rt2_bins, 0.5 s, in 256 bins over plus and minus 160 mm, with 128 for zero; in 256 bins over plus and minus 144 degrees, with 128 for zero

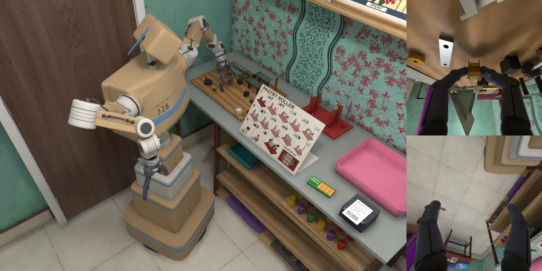R 274 -382 229, 0 0 -100, 0 100 0, 126, tips 0 -74 146, 0 74 147. L 102 655 43, 52 -27 -81, 46 89 0, 18, tips 0 17 145, 0 -17 146. Base. Camera 891 -1034 1345, -37 62 -69, 87 50 -2

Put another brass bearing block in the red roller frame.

0 128 128 128 128 128 128 0 128 128 128 128 128 128 116 154 166 130 133 140 250 128 128 128 128 128 128 128 128 128
